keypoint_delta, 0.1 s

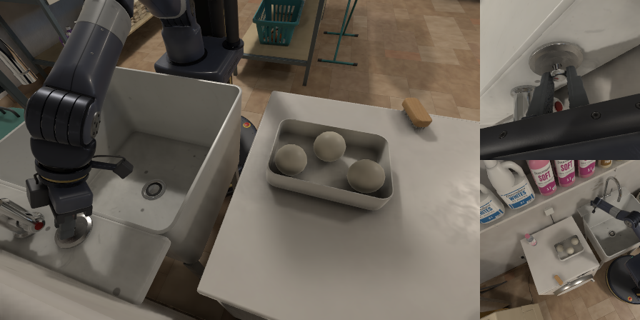R -341 394 159, -40 84 -36, 67 0 -74, 19. Camera 732, -3 79 61, 100 4 0

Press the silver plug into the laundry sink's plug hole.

R500500500513500486487500515
